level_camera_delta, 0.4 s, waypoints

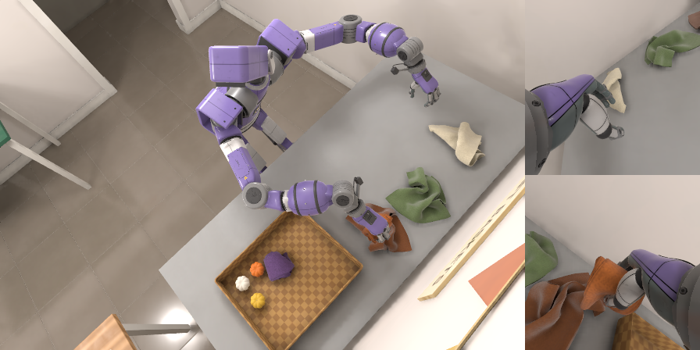R 181 1165 303, 13 98 -11, 75 -17 -64, 25, tips 15 27 124, 21 67 125, 4 67 125, -12 63 121. L 423 1159 829, 0 100 0, -70 0 72, 52, tips 14 -13 124, 21 -80 125, 4 -80 126, -13 -81 122. Base. Camera 1311, -17 89 42, 98 19 0

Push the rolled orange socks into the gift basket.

R500500500500500500499t500501500i500500500m500500500r500501500 L501500500t500499500i500500500m500501500r500500500 B497484497
